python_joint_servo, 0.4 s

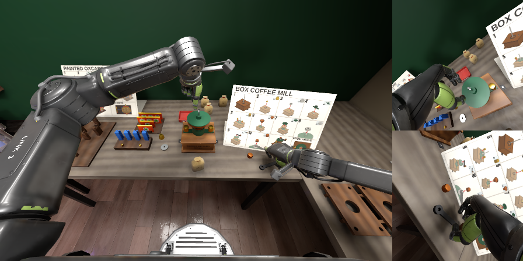R joints 89 82 -117 128 -152 50 -133, 409 -351 29, 10 -30 -95, 94 33 0, 16, tips 18 25 107, 17 68 108, 6 44 74, -10 40 66, -21 39 60. L joints 96 16 -78 91 61 -93 71, 541 3 254, -1 1 -100, -100 0 1, 34, tips 15 -22 124, 23 -71 125, 6 -71 125, -10 -40 66, -21 -39 59. Torso joints 367. Base. Head 0 47. Camera 102 -3 556, 69 0 -73, 0 -100 0
right.servo_j([1.546, 1.423, -2.037, 2.227, -2.646, 0.874, -2.316])
right.gripper.move(0.016)
right.move_thumb(0.018, 0.025, 0.107)
right.move_index(0.017, 0.068, 0.108)
right.move_middle(0.006, 0.044, 0.074)
right.move_ring(-0.010, 0.040, 0.066)
right.move_little(-0.021, 0.039, 0.060)
left.servo_j([1.677, 0.286, -1.367, 1.590, 1.058, -1.617, 1.236])
left.gripper.move(0.034)
left.move_thumb(0.015, -0.022, 0.124)
left.move_index(0.023, -0.071, 0.125)
left.move_middle(0.006, -0.071, 0.125)
left.move_ring(-0.010, -0.040, 0.066)
left.move_little(-0.021, -0.039, 0.059)
torso.move(0.367)
base.move(0.000, 0.000, 0.000)
head.move(0.004, 0.813)

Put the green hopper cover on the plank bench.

right.servo_j([1.546, 1.423, -2.037, 2.228, -2.646, 0.875, -2.315])
right.move_thumb(0.017, 0.026, 0.107)
left.servo_j([1.604, 0.261, -1.408, 1.591, 0.977, -1.568, 1.284])
left.move_ring(-0.010, -0.040, 0.065)
